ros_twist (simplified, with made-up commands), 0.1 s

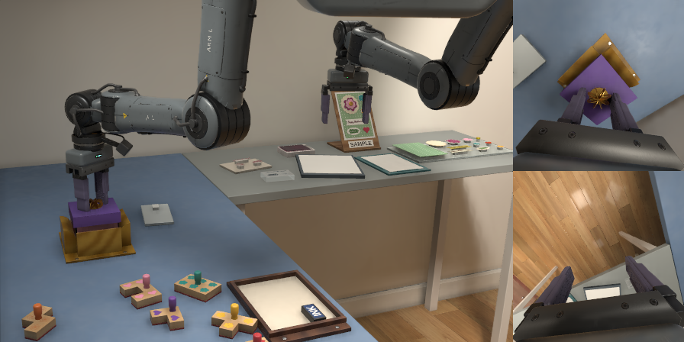R 531 -64 236, 0 0 -100, 0 100 0, 94. L 295 536 99, 0 0 -100, -82 57 0, 45. Base. Camera -984 276 561, 95 -7 -29, -7 -100 2

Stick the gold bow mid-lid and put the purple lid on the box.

right_twist: {linear: {x: 0.000, y: 0.000, z: 0.000}, angular: {x: 0.00, y: 0.00, z: 0.00}}
right_gripper: {position: 0.094}
left_twist: {linear: {x: 0.001, y: 0.000, z: 0.039}, angular: {x: 0.00, y: 0.00, z: 0.00}}
left_gripper: {position: 0.046}
cmd_vel: {linear: {x: 0.000, y: 0.000}, angular: {z: 0.00}}
